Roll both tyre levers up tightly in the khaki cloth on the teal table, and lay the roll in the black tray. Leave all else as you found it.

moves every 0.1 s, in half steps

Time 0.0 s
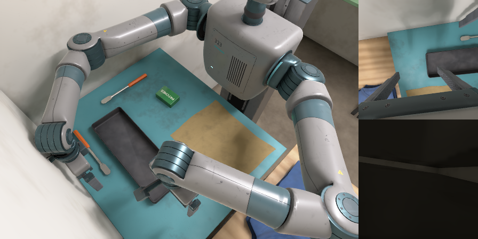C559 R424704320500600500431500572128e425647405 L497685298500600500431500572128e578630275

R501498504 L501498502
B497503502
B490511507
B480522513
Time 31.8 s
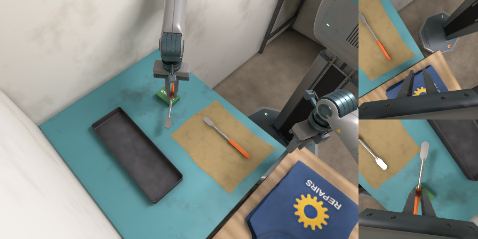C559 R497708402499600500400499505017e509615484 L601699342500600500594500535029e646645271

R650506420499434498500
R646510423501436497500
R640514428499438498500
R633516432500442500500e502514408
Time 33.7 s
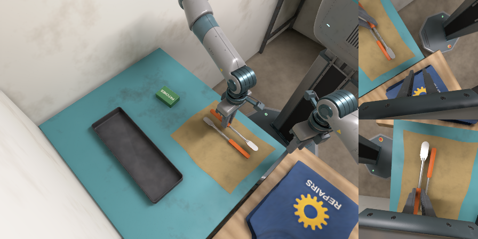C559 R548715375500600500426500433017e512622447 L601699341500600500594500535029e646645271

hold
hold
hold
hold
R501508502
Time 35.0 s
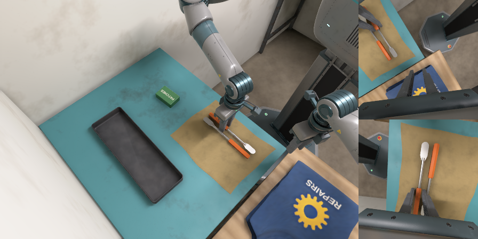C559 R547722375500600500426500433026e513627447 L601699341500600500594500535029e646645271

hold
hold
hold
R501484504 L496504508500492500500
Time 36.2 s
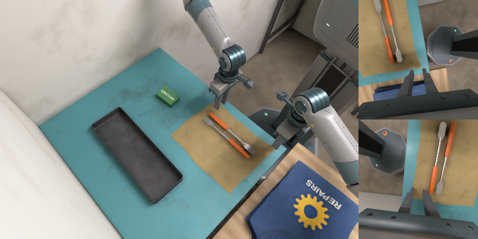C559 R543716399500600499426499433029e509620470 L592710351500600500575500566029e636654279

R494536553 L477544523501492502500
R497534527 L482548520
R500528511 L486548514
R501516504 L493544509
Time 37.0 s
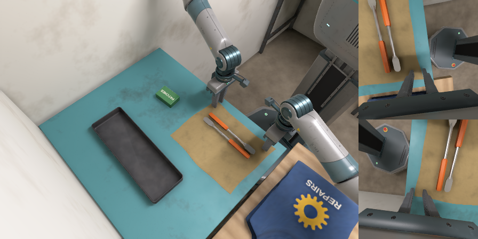C559 R542723404500600500426500433029e510624476 L588723355500600500574500567029e635662285

hold
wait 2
R503502501 L503502501
R503504501 L503504501
R503506501 L503506501
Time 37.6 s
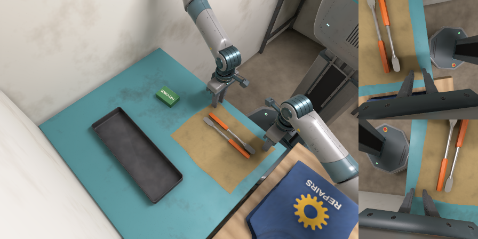C559 R542723404500600500426500433029e510624476 L588723355500600500574500567029e635662285

R503504501500500500494 L503504501500500500494
R500506500 L502506499
R499506496500500500492 L499504496499500498487
R496504495 L496504495
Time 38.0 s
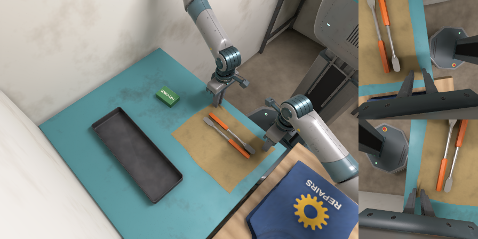C559 R542723404500600500426499433015e510625476 L588723354500600500574500567029e635662285

R496504495500500500495 L495504493500500500481
R495504493 L493504494
R496504495500500500495 L495504493502500499491
R496504495499500498495 L495504493500500500495
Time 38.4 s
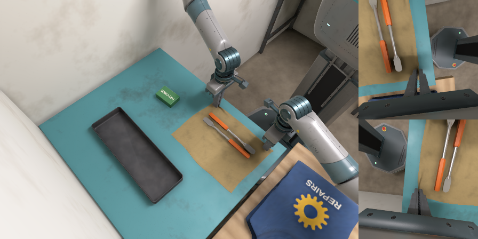C559 R541723403499600500426499433002e510625475 L587723353500600500574500567003e635662284

R494504496 L495504493
R494504496 L496504495500500500500
R497504497500500500500
hold
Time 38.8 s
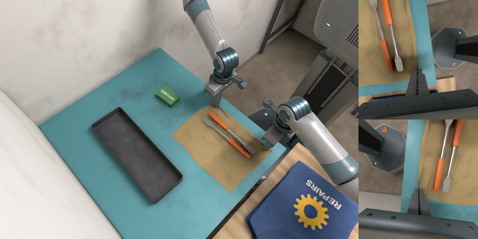C559 R540723402500600499426500433002e510624475 L586723353500600500574500567003e635661284

hold
L499504498
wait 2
R497494497 L496496495
R491484493 L492484490
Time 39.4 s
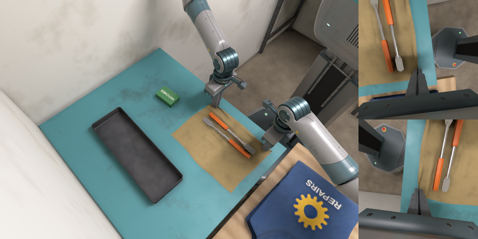C559 R539723402500600500426500433002e510624475 L586723352500600500574500567003e635661284

R484468485 L483470483
R479456478 L477456477
R469452469 L467452467
R460458461 L458458460
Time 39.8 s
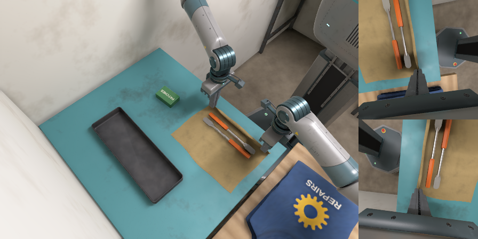C559 R535716397500600499426500433002e509620474 L581716348500600500574500567003e634657282

R449470455 L448472451
R445486450 L443486449
R446502452 L445502450
R452516456 L449514455
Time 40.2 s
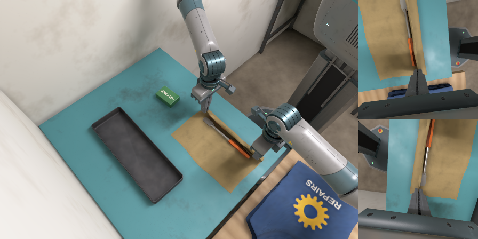C559 R526715389501600500426500433002e509618468 L571715339500600500574499567003e632652280

R459524464501500502500e503510461 L458524460
R467528469 L467528467
R477524479 L477526479
R487518488500500500517 L487518488498498501517
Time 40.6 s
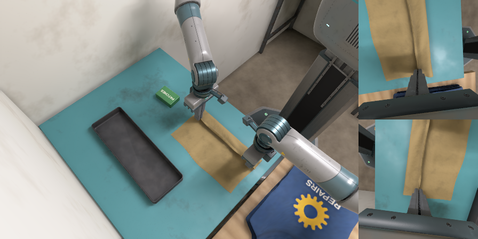C559 R520719384500600500426500433002e509620463 L565719334500600500574499567005e632652280

R494510496 L494508496
hold
hold
hold
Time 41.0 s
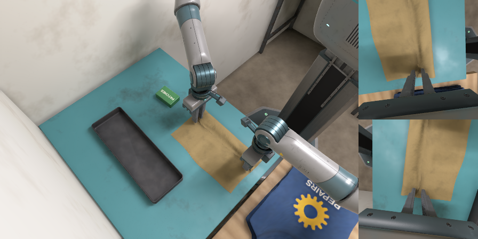C559 R519720383500600500426501433019e510621462 L565720333500600500573500568020e631653281

hold
hold
hold
hold
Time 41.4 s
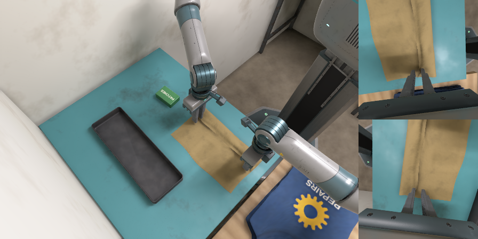C559 R519720383500600500426500433019e510621462 L565720333500600500573500568020e631653281

hold
R503484501 L502486499
R503470501499500503500 L501472502499502503500
R502458495491498510500 L495458504493502511500
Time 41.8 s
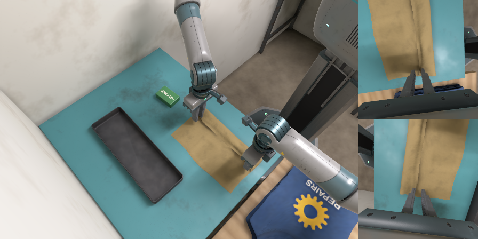C559 R519717383499600500426499433019e509620462 L565718333499600499574501567020e631652280

R507454489481498518512 L486454509487504522512
R510460479469496531500 L478460515475508537500
R512466470458496541516 L470468522467510548519
R515474465451494548500 L463472526461512557500
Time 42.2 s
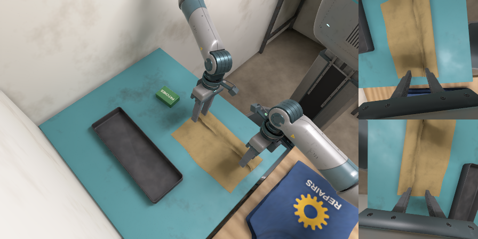C559 R521711379481596481430473434047e509618468 L560711336477596485574527562047e630651280

R518474462448494549516 L459472528461512561516
R519472463446494550500 L459470528461514561500
R520468461446494550515 L460468530461514561515
R520464463445494552500 L462466529461512561500e481536535
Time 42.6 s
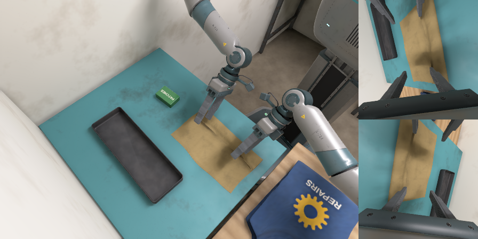C559 R523707373456576452446435446078e511629474 L553706340444576467561565545078e628657285

R521464465445494552516 L465466532461512561516e480538539
R522462466445494552500 L465462532459512564500e480536539
R524462468446494552516 L467460533459512564515e481536541
R525460470446494552500 L468460535459514564500e492546541
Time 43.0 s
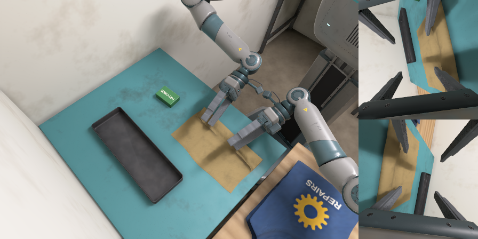C559 R527700367441542431471409470109e516646477 L547701345419541458534591523109e624663292

R526464471448496551515e543590495 L473462536463514561516e517564541
R524478478456496544500e539576490 L479476531467512550500e535570538
R522494484466496534503e533560486 L487490524474508539503e540562532
R514512491480498520500 L492508514e530542523
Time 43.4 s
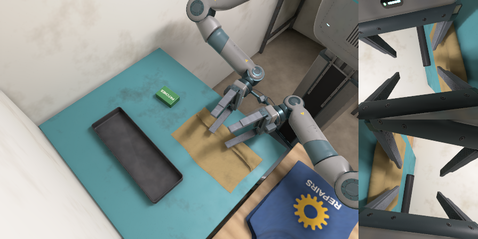C559 R531697363436509423494400494127e523660476 L543697350410508458507600504128e628674299

R507520495 L496518506491502512500
R498518494 L492516496
R487510488499500503500 L489510487
R471504472 L472508470
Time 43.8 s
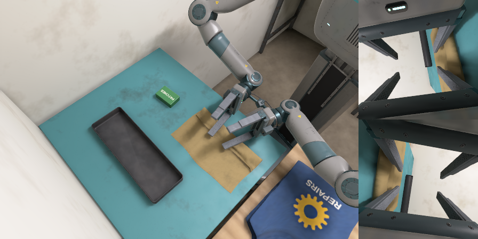C559 R530699362436504423497400497127e525663475 L541699350409504459504600501126e630677300

R455504459 L454508455e494474477
R442506447 L441508443e489468474
R436506440 L435510439e489466474
R436506440 L434510437e489468476
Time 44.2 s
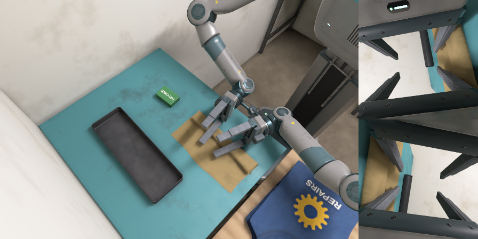C559 R520700353436505423497400496126e523661470 L531699341409505459505600502125e629672296

R436504442 L436510436e488470479
R436504440500500500500e491482458 L436510436e487474483
R436504440e492484456 L437508438e486476486
R440504445e496486459 L440508441e488478490
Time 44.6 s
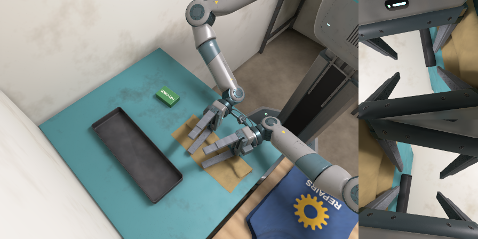C559 R509701342436506423497400496127e522657464 L520700330409506459506600502126e626666293

R449502455e498490465 L450506450e489482493
R466498470 L466502466499500503500
R481492483 L484496480
R498480501 L501482496
